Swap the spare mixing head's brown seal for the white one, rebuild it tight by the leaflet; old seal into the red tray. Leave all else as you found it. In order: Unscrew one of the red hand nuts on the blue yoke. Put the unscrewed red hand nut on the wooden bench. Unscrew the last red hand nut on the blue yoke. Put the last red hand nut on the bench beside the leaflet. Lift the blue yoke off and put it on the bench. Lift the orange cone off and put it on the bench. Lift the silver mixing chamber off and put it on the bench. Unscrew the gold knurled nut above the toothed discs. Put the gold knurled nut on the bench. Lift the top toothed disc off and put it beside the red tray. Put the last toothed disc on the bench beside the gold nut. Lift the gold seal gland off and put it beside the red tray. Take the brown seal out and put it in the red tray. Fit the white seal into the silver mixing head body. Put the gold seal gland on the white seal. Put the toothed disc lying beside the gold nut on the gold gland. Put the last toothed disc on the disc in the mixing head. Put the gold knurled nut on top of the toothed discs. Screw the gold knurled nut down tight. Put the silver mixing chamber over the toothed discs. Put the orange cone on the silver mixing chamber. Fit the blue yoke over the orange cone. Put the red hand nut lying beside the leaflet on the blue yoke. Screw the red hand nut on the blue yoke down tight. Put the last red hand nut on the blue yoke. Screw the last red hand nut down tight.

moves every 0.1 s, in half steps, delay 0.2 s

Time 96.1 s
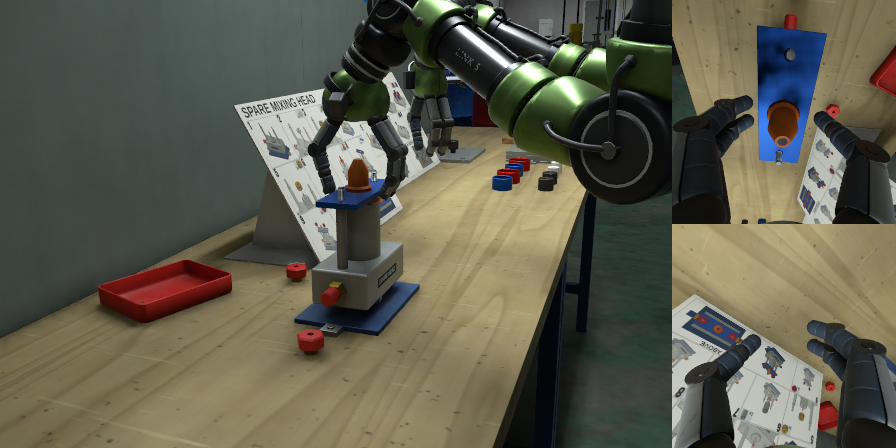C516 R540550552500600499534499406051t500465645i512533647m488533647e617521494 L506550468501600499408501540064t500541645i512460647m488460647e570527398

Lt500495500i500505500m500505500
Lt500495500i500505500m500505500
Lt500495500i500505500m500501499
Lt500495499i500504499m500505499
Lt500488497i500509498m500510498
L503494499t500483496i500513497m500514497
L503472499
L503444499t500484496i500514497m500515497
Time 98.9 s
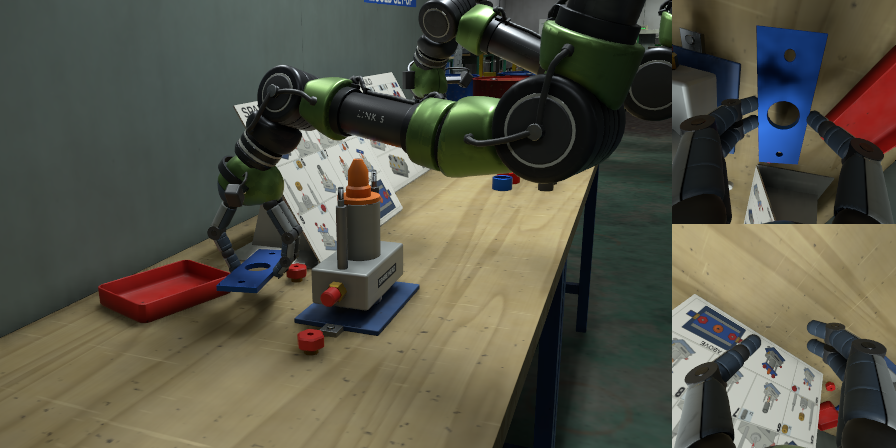C516 R540550552500600499534499406051t500465645i512533647m488533647e617521494 L470579468502600500403502524051t500533645i512466646m488466646e554524409

L503524499
hold
hold
L503498499
hold
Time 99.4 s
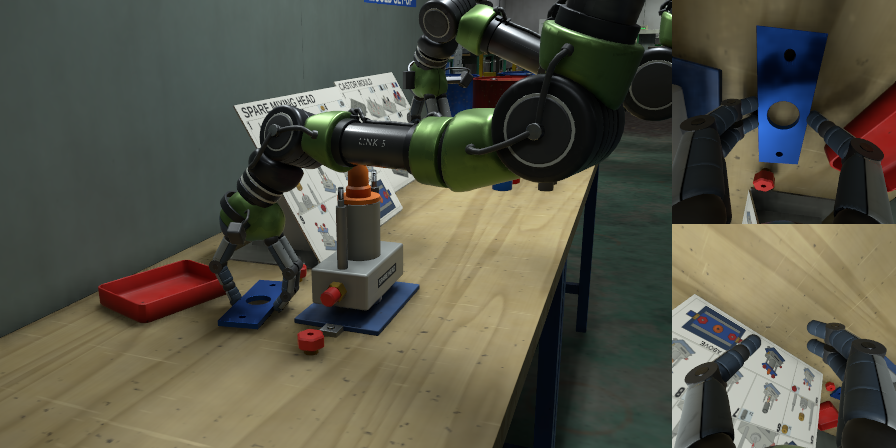C516 R540550552500600499534499406051t500465645i512533647m488533647e617521494 L470589467501600500403501524051t500533645i512466646m488466646e554524409

Lt500488497i500510498m500511498
Lt500496500i500504500m500504500
Lt500501500i500499500m500499500
Lt500502500i500498500m500498500
Lt500503500i500497500m500497500
Lt500504500i500496500m500496500
Lt500506500i500495500m500495500
hold
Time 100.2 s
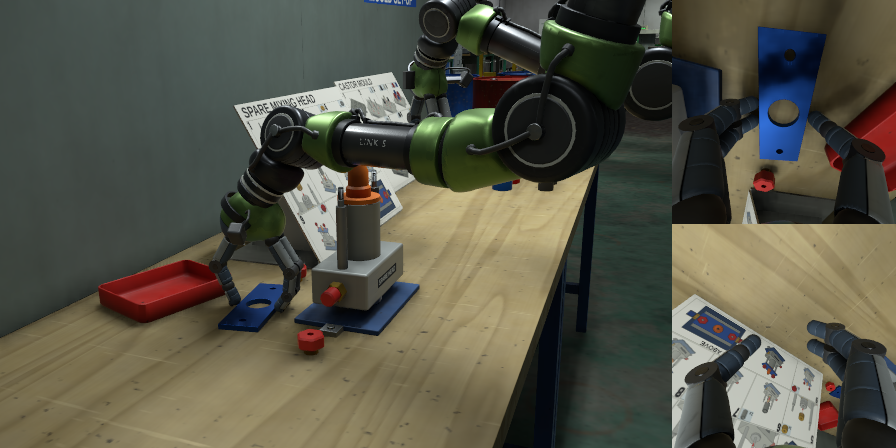C516 R540550552500600499534499406051t500465645i512533647m488533647e617521494 L470589468501600500403501524055t500536645i512464647m488464647e554524409

hold
Lt500502500
Li500499500m500499500
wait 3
L503494499
L511466505500498500500
L522432510
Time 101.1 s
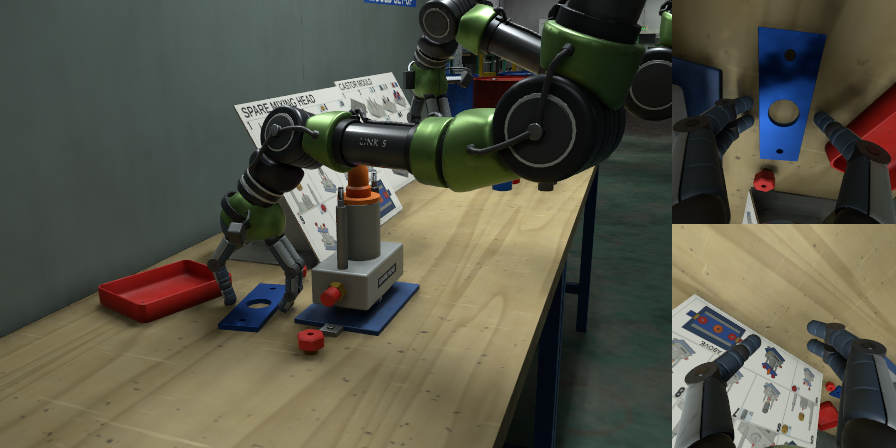C516 R540550552500600499534499406051t500465645i512533647m488533647e617521494 L470589467501600500403501524066t500542645i512459647m488459647e554524409

L530398516500496500500
L536382517500496500500
L537374520500494500500
L537372520
L537370520498496499500
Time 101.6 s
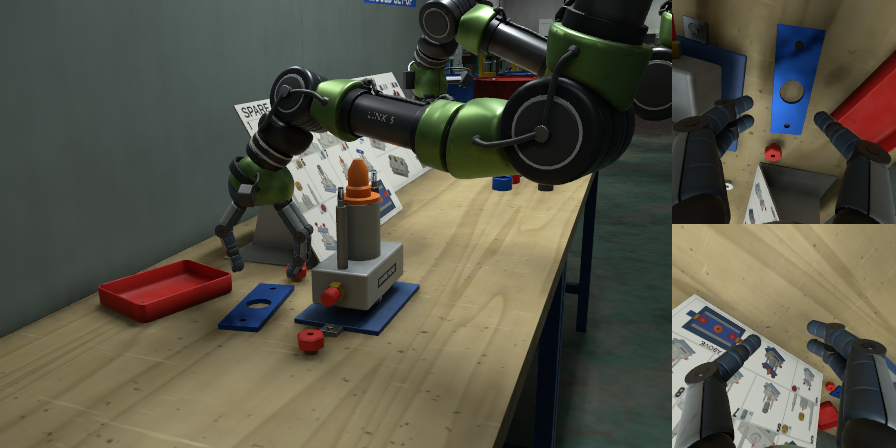C516 R540550552500600499534499406051t500465645i512533647m488533647e617521494 L474575470501600500402500522067t500542645i512459647m488459647e556525409

L537370520498496499500
L543370518499496497500
L549376514501496498500
L570398497501494498500
L591426481498494499500
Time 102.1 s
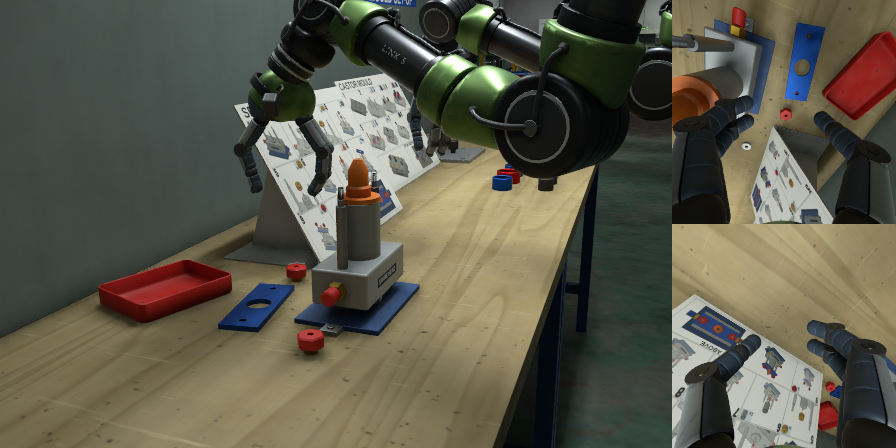C516 R540550552500600499534499406051t500465645i512533647m488533647e617521494 L482547474500600500402500519067t500542645i512459647m488459647e555523413

L606470466
L604506458498496499500
L576544465
L543566478
L517566492
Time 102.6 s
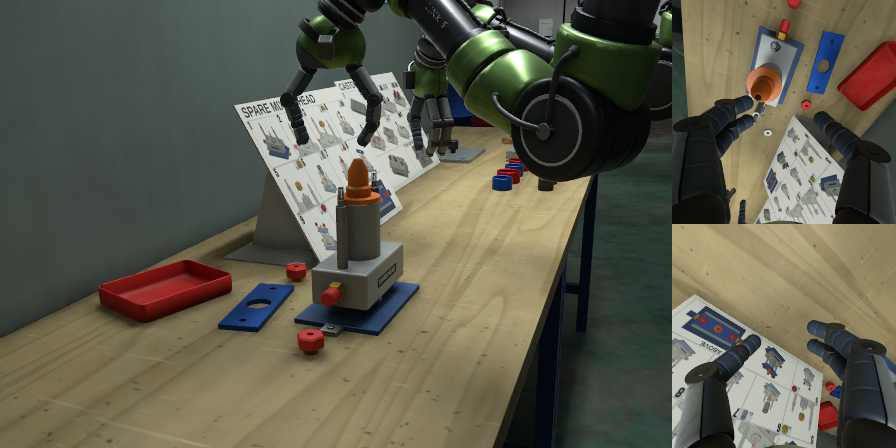C516 R540550552500600499534499406051t500465645i512533647m488533647e617521494 L501534471500600500401500516067t500542645i512459647m488459647e562525410

L505552498
L502528501
hold
hold
hold
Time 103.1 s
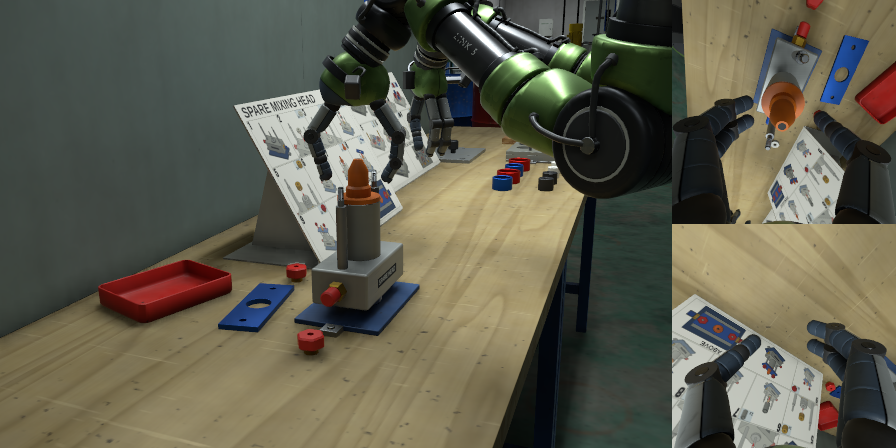C516 R540550552500600499534499406051t500465645i512533647m488533647e617521494 L506546468501600500401501515067t500542645i512459647m488459647e568527402

hold
hold
L501500498
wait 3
L501500498t500495500i500504500m500504500
L501504498i500505500m500505500
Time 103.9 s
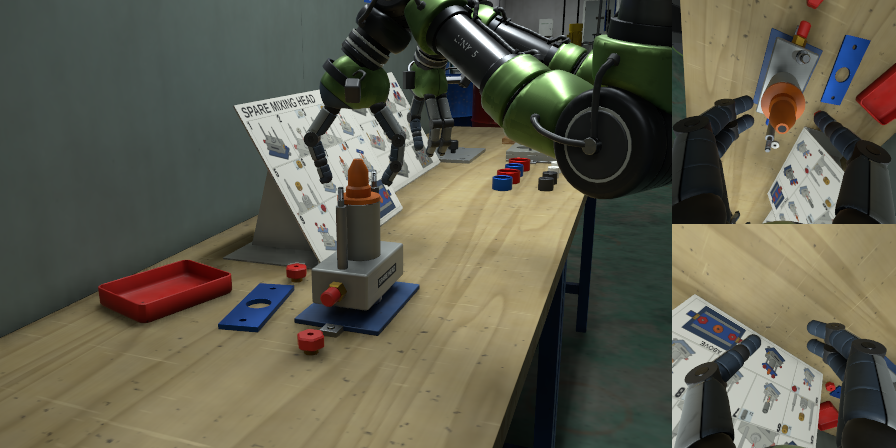C516 R540550552500600499534499406051t500465645i512533647m488533647e617521494 L506546468501600500401501515067t500542645i512459647m488459647e568527402

Lt500495500i500505500m500505500
Lt500495500i500505500m500505500
Lt500495500i500505500m500505500
Lt500495500i500505500m500505500
Lt500495500i500505500m500505500
Lt500496500i500505500m500505500
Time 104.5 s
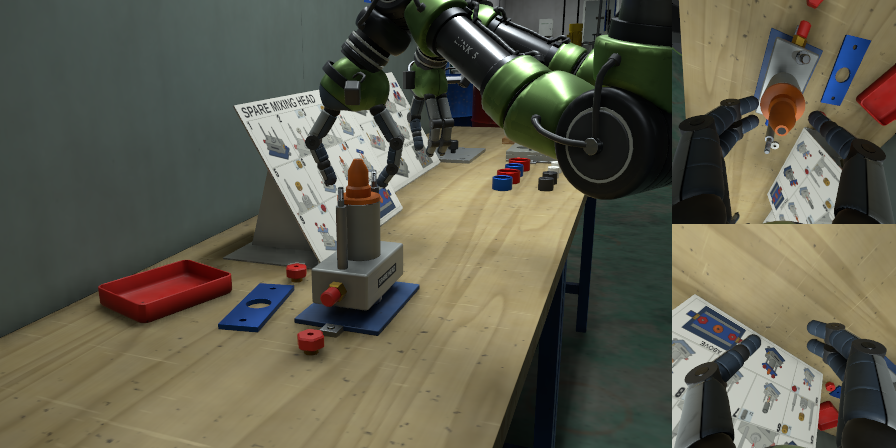C516 R540550552500600499534499406051t500465645i512533647m488533647e617521494 L506547468501600500401501515053t500535645i512465647m488465647e568527402

Lt500496500i500505500m500505500
Lt500496500i500505500m500505500
Lt500496500i500505500m500505500
Lt500496500i500505500m500505500
Lt500496500i500505500m500505500
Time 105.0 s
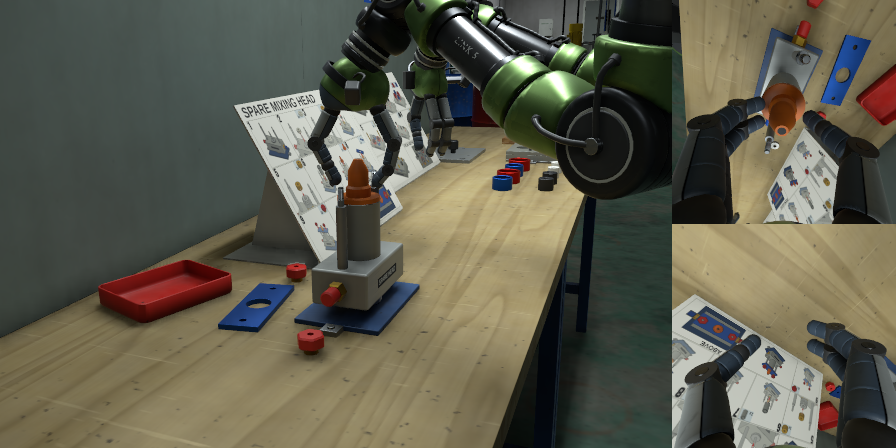C516 R540550552500600499534499406051t500465645i512533647m488533647e617521494 L506547468501600500401501515040t500529645i512472647m488472647e568527402

Lt500496500i500505500m500505500
Lt500496500i500505500m500505500
Lt500496500i500505500m500505500
Lt500496500i500505500m500505500
Lt500496500i500505500m500505500
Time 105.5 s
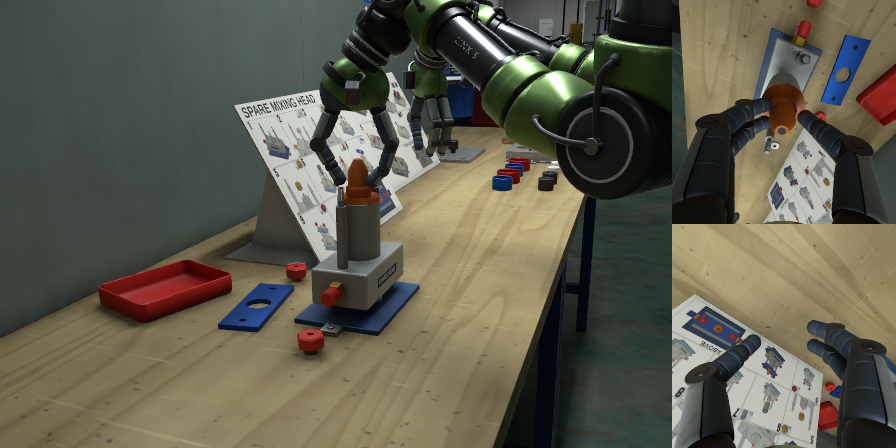C516 R540550552500600499534499406051t500465645i512533647m488533647e617521494 L506547468501600500401501515027t500523645i512479647m488479647e568527402

Lt500501500i500501500m500501500
L501494498t500497499i500503499m500503499
L504470497t500493498i500506498m500506498
L509444495t500490497i500507497m500507497
L536434484500498500500
L565448473500496500500t500491497i500508497m500508497
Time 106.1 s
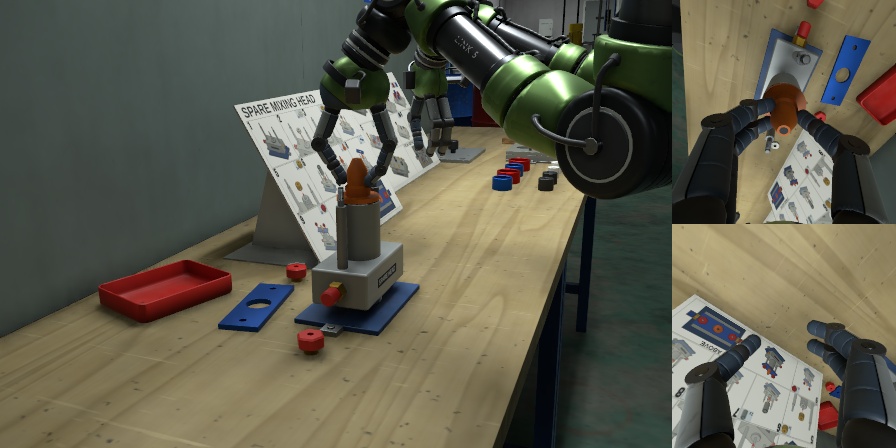C516 R540550552500600499534499406051t500465645i512533647m488533647e617521494 L506546468501600500401501515021t500521645i512483647m488483647e568527402

L591494474500494500500
L598542484500494500500t500491497
L593584499499494497500
L581602511501494498500
L572610520501494498500
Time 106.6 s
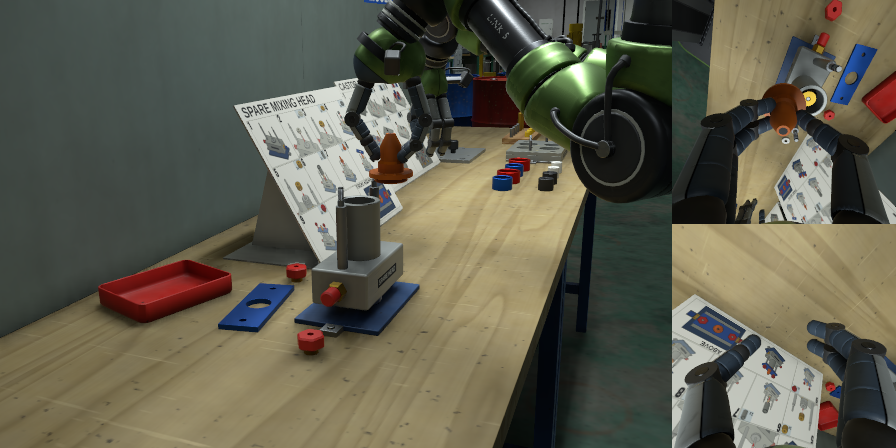C516 R540550552500600499534499406051t500465645i512533647m488533647e617521494 L519539465500600500401500512019t500520645i512483646m488483646e572527397

L569612523500494500500
L561612520
L553610514500496500500
L536602508
L520590505
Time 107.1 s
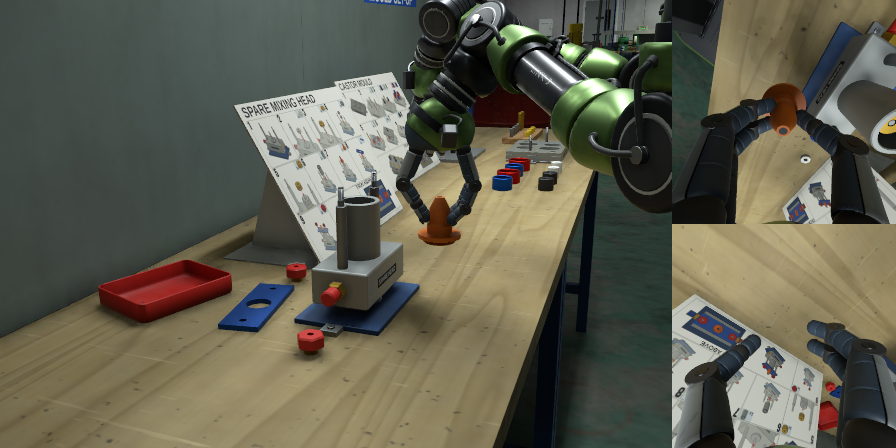C516 R540550552500600499534499406051t500465645i512533647m488533647e617521494 L535563469500600499400501508019t500520645i512483646m488483646e576527387

L508570502
L503550499
L501528498
hold
hold
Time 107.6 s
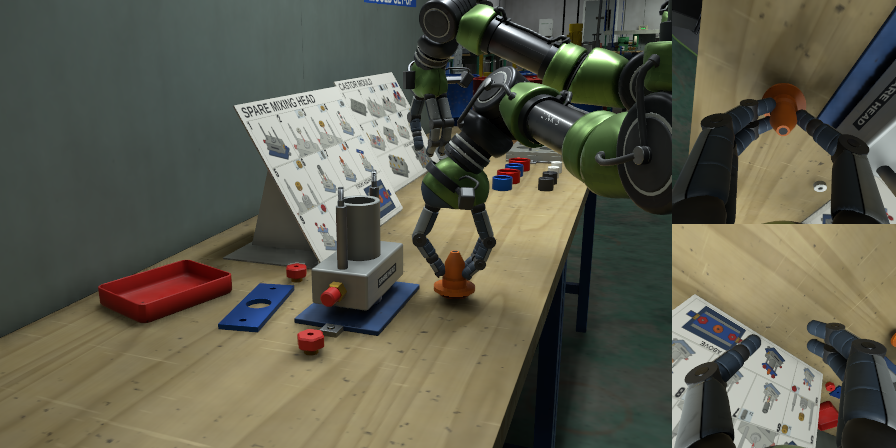C516 R540550552500600499534499406051t500465645i512533647m488533647e617521494 L540582470501600500400501507019t500520645i512483646m488483646e576527385

hold
Lt500493498i500506499m500505499
Lt500498499i500502499m500502499
Lt500501500i500499500m500499500
Lt500502500i500498500m500498500
Lt500503500i500497500m500497500
Lt500504500i500496500m500496500
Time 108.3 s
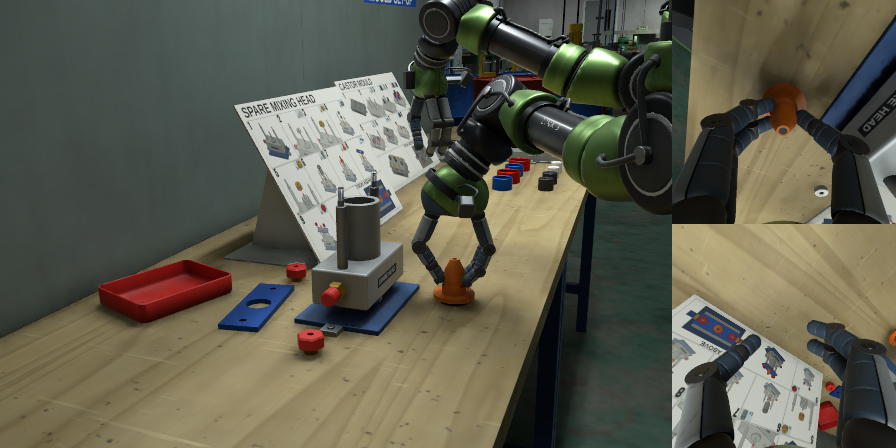C516 R540550552500600499534499406051t500465645i512533647m488533647e617521494 L539583470501600500400501507022t500521645i512482647m488482647e576527385

Lt500512500i500487500m500487500
Lt500520500i500480500m500479500
Lt500518500i500480500m500479500
Lt500512500
hold
Li500497500
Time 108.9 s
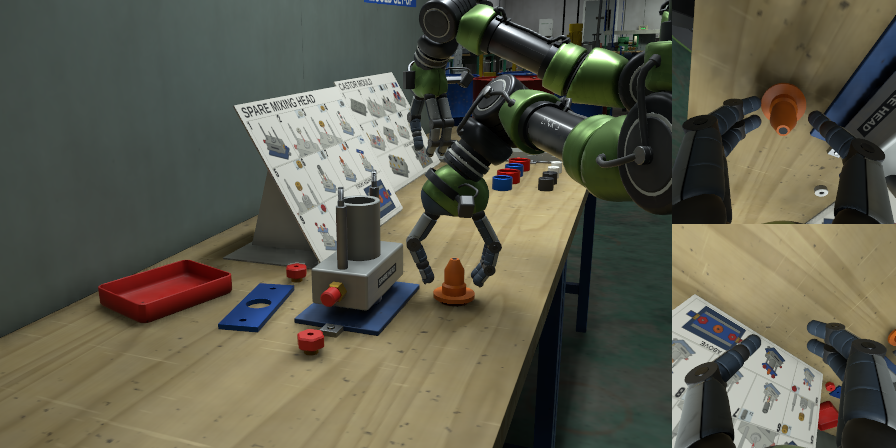C516 R540550552500600499534499406051t500465645i512533647m488533647e617521494 L539583470501600500400501507058t500539645i512464647m488464647e576527385

hold
Lt500501500
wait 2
L501494498
L501472498
L501444498
L503422499
L503414499
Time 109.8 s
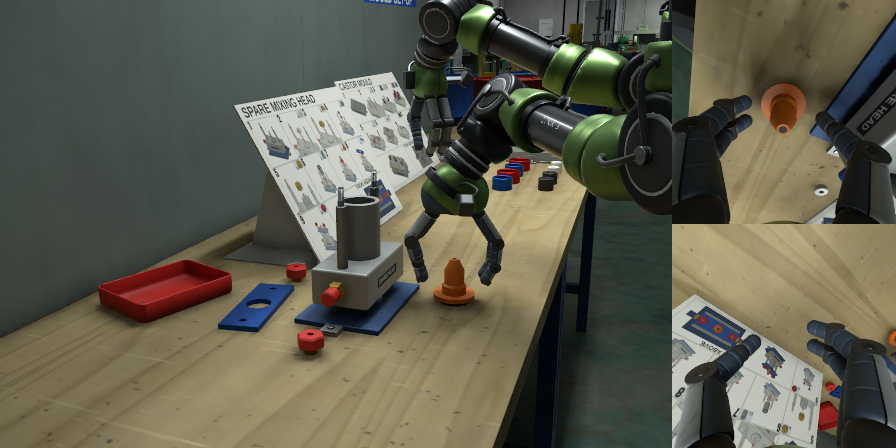C516 R540550552500600499534499406051t500465645i512533647m488533647e617521494 L539582470501600500400501507071t500545645i512457647m488457647e576527385

L503412499
L500412500
L492412498
L481412498
L449424496500504500500
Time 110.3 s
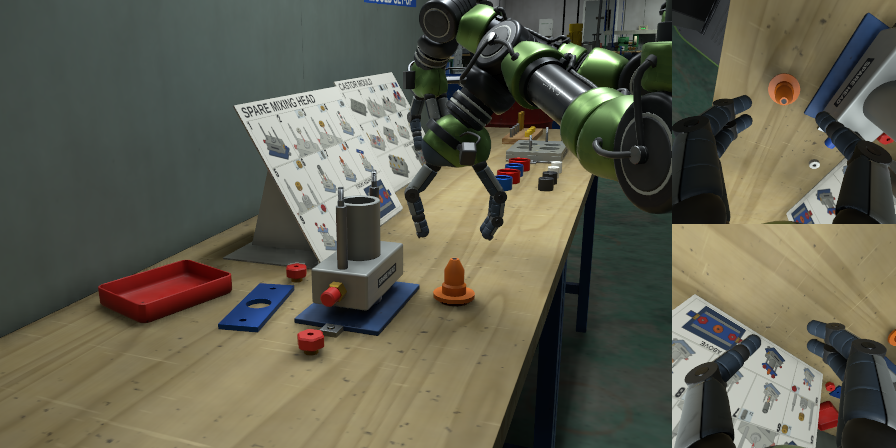C516 R540550552500600499534499406051t500465645i512533647m488533647e617521494 L540564470501600500400501507071t500545645i512457647m488457647e576527387

L418438495500506500500
L391452493500508500500
L380462493500508500500
L380478493500508500500
L391498493499508502500
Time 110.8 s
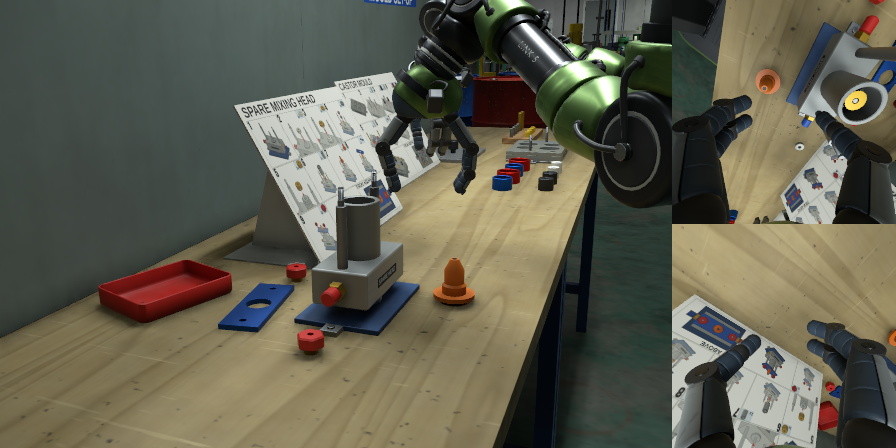C516 R540550552500600499534499406051t500465645i512533647m488533647e617521494 L527549470501600500400501509071t500545645i512457647m488457647e574528394

L423530495
L458554496
L488560497
L499548497
L503526499
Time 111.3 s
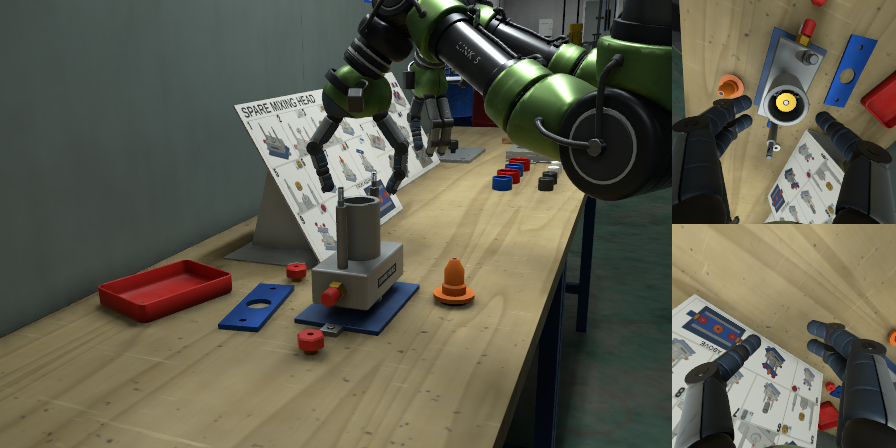C516 R540550552500600499534499406051t500465645i512533647m488533647e617521494 L506551468502600500401502514071t500545645i512457647m488457647e569527401

hold
hold
hold
hold
hold
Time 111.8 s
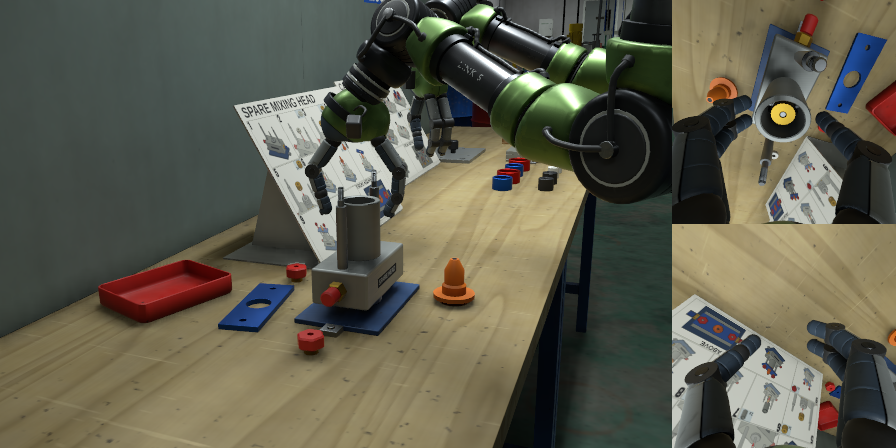C516 R540550552500600499534499406051t500465645i512533647m488533647e617521494 L506557468501600500401501514071t500545645i512457647m488457647e570527399

hold
L501502498t500495500i500505500m500505500
L501506498
Lt500495500m500505500
Lt500495500i500505500m500505500
Lt500495500i500505500m500505500
Lt500495500i500505500m500505500
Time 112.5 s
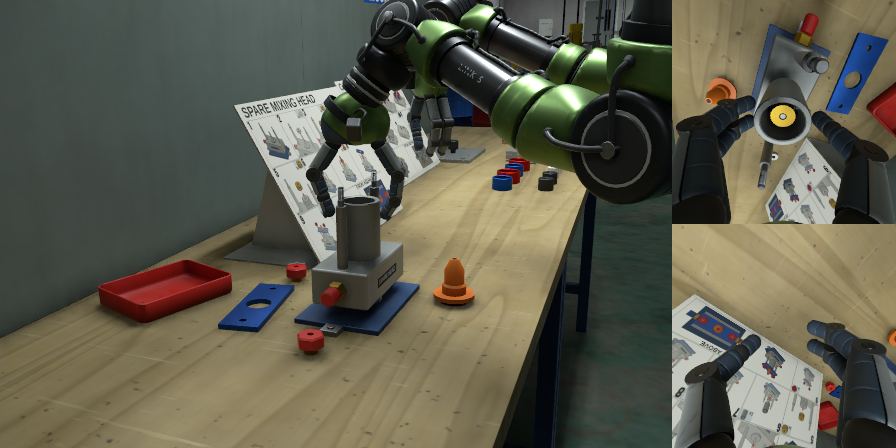C516 R540550552500600499534499406051t500465645i512533647m488533647e617521494 L506558468501600500401501514061t500540645i512461647m488461647e571527398

Lt500495500i500505500m500505500
Lt500495500i500505500m500505500
Lt500497499i500503499m500503499
Lt500490498i500508498m500507498
Lt500484496i500512497m500512497
L503494499t500483496i500513497m500513497
L503470499t500483496i500514497
L503442499m500513498
L500418500
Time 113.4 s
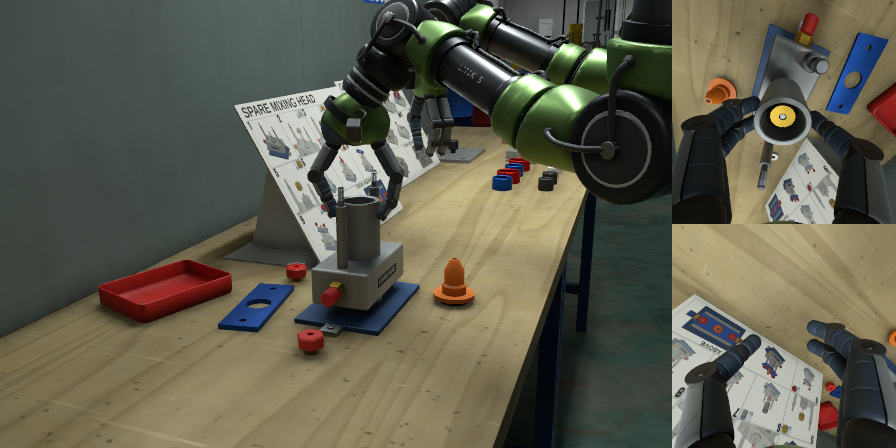C516 R540550552500600499534499406051t500465645i512533647m488533647e617521494 L506558468501600500401501514050t500534645i512467646m488467646e571527398

L500408500
L500406500
L495410502
L467422513
L438444520500496500500
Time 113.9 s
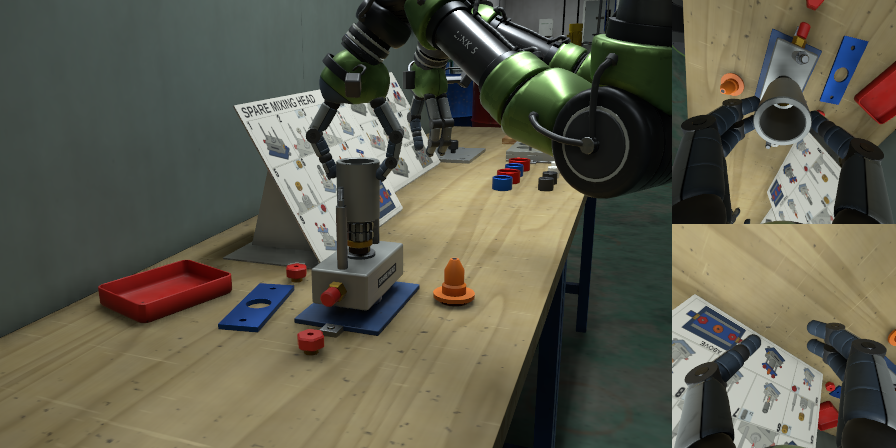C516 R540550552500600499534499406051t500465645i512533647m488533647e617521494 L506542468501600500401501514050t500533645i512467646m488467646e567527403

L418486501500494500500
L412528472500492500500
L423560438500492500500
L438574416502490501500
L449578406502490501500
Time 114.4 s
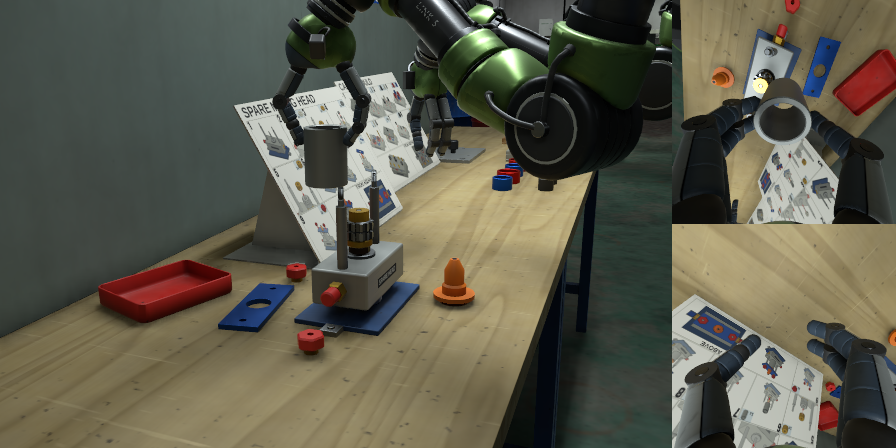C516 R540550553500600499534499406051t500465645i512533647m488533647e617521494 L493534469501600500401501512050t500533645i512467646m488467646e558524412

L453578403
L452578405499492502500
L451580407499492502500
L454582410499492502500
L458584419499492502500
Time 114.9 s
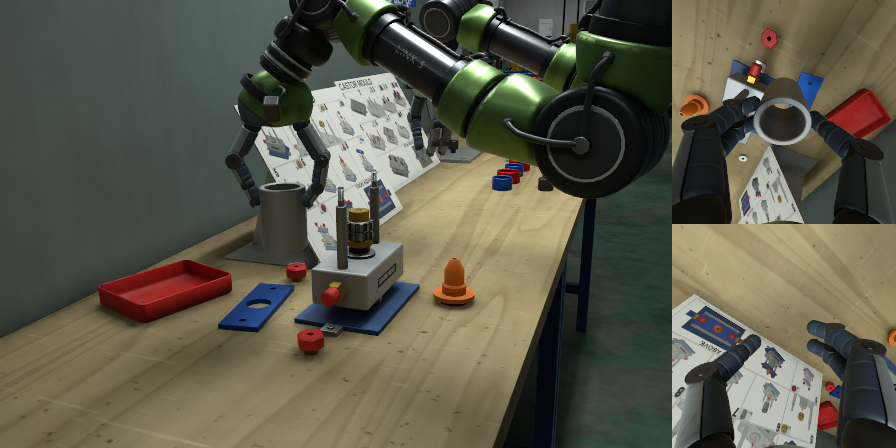C516 R540550552500600499534499406051t500465645i512533647m488533647e617521494 L481551450502600501400502505050t500533645i512467646m488467646e563526402

L471586438
L483584461
L495570482
L500550496
L503524499
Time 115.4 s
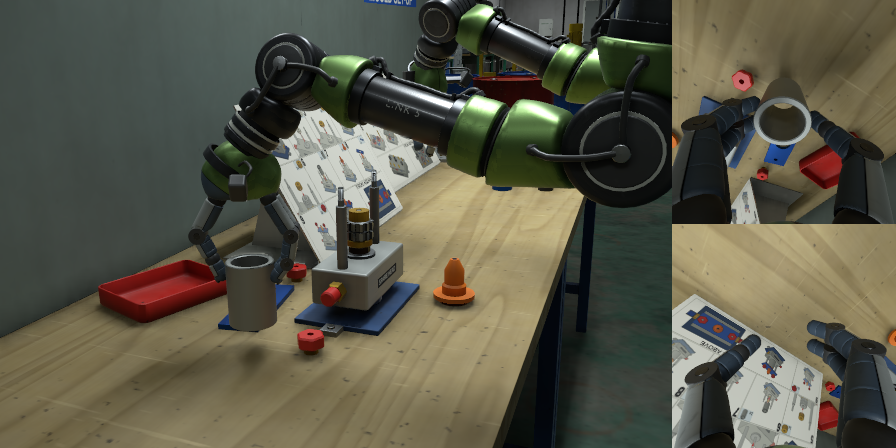C516 R540550552500600499534499406051t500465645i512533647m488533647e617521494 L472570434501600500400501500050t500533645i512467646m488467646e566527397

L502508501
L503500499
hold
hold
Lt500492499i500507499m500507499
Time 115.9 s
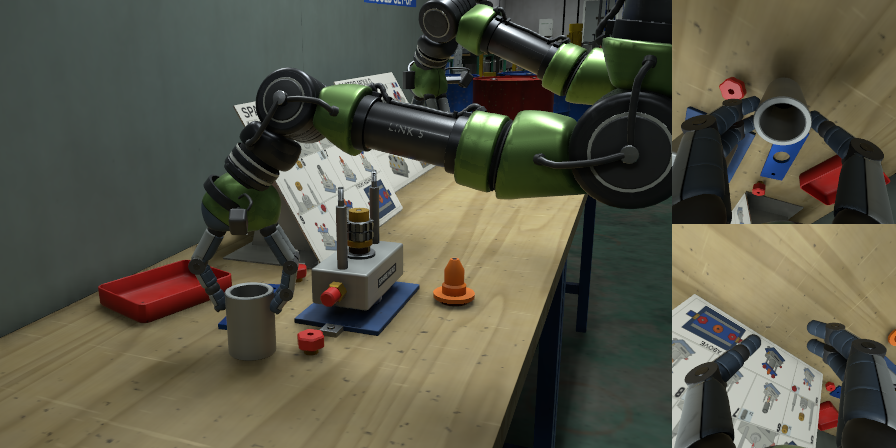C516 R540550552500600499534499406051t500465645i512533647m488533647e617521494 L472577434501600500400501500050t500533645i512467646m488467646e567527397

Lt500499500i500501500m500501500
Lt500501500i500498500m500498500
Lt500502500i500497500m500497500
Lt500503500i500496500m500496500
Lt500508500i500492500m500492500
Lt500517500i500485500m500485500
Lt500517500i500484500m500484500
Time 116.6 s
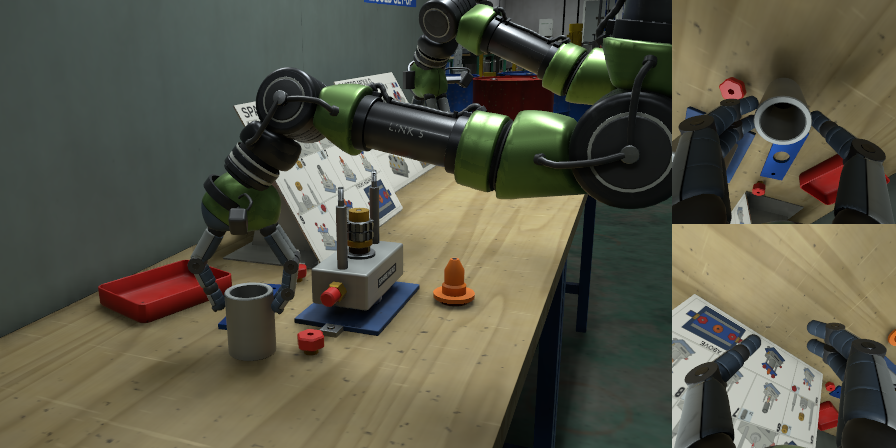C516 R540550552500600499534499406051t500465645i512533647m488533647e617521494 L472576434501600500400501500055t500536645i512464647m488464647e567527397

Lt500512500
hold
hold
hold
hold
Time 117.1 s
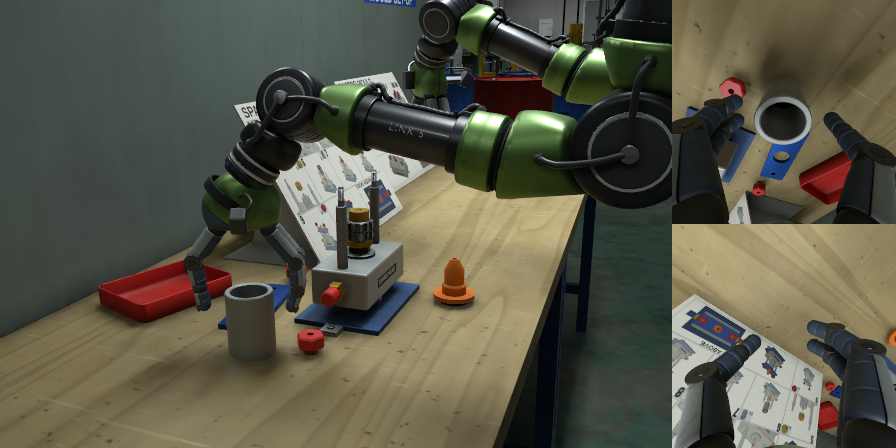C516 R540550552500600499534499406051t500465645i512533647m488533647e617521494 L472576434501600500400501500091t500555645i512446647m488446647e567527397

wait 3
L503484499
L503458499
L502434501
L500418500
L500414500
L501412498
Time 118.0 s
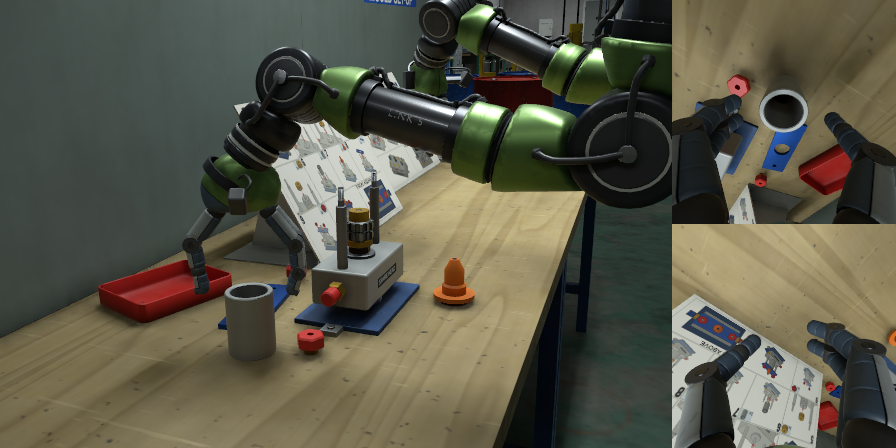C516 R540550552500600499534499406051t500465645i512533647m488533647e617521494 L472569434501600500400501500091t500555645i512446647m488446647e567527397

L503412499
L503412499
L510414507
L525420518501502498500
L548438540501506498500
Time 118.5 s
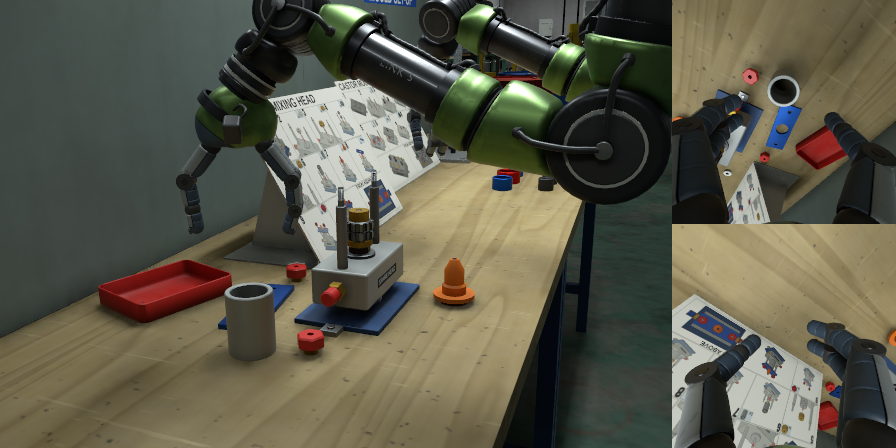C516 R540550552500600499534499406051t500465645i512533647m488533647e617521494 L472551434500600500400500500092t500555645i512446647m488446647e563527399

L571468560500510500500
L591492574500512500500
L599506581500512500500
L601508582500512500500
L600510584500512500500
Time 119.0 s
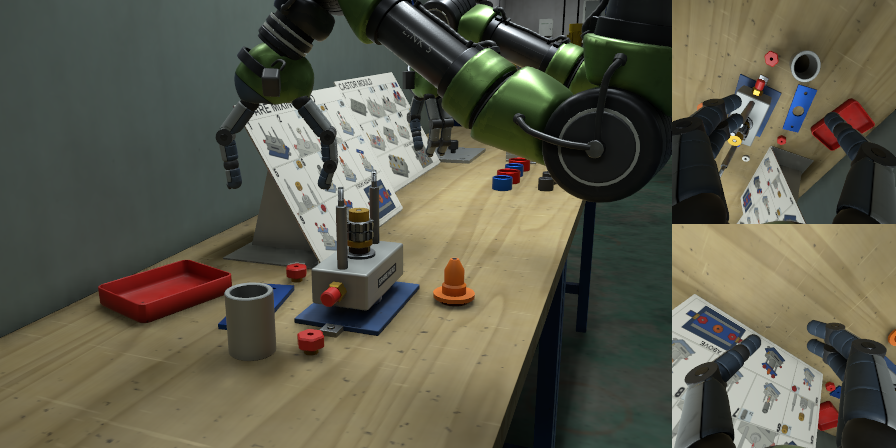C516 R540550552500600499534499406051t500465645i512533647m488533647e617521494 L485542445500600500400500506092t500555645i512446647m488446647e563527400

L599508581500512500500
L599508581501512498500
L593516579503512499500
L587530574503512499500
L567548555
